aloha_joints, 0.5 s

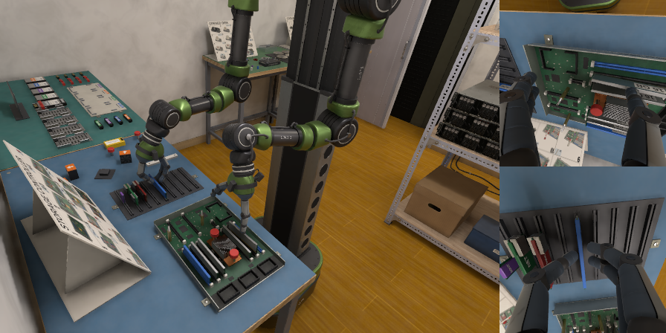R joints -7 -3 99 -9 -60 -166, 498 -185 48, -6 0 -100, -99 10 6, 14, tips 0 -16 146, 12 15 146, -12 15 146. L joints -18 -7 108 -27 -98 -81, 436 125 77, 11 -26 -96, 14 96 -24, 126, tips 0 75 146, 12 -74 147, -12 -74 146. Torso joints 753. Base. Camera 908 609 702, -62 -55 -57, -70 71 7
[-0.316, -0.115, 1.886, -0.472, -1.713, -1.414, 1.00, 0.000, 0.075, 0.146, 0.012, -0.074, 0.147, -0.012, -0.074, 0.146, -0.118, -0.049, 1.721, -0.150, -1.051, -2.893, 0.11, 0.000, -0.016, 0.146, 0.012, 0.015, 0.146, -0.012, 0.015, 0.146, 0.753, 0.000, 0.000, 0.000]

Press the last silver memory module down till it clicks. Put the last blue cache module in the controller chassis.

[-0.307, -0.119, 1.820, -0.457, -1.649, -1.390, 1.00, 0.000, 0.075, 0.145, 0.012, -0.074, 0.146, -0.012, -0.074, 0.146, -0.120, -0.044, 1.700, -0.154, -1.037, -2.888, 0.00, 0.000, -0.008, 0.146, 0.012, 0.008, 0.147, -0.012, 0.007, 0.147, 0.752, 0.000, 0.000, 0.000]
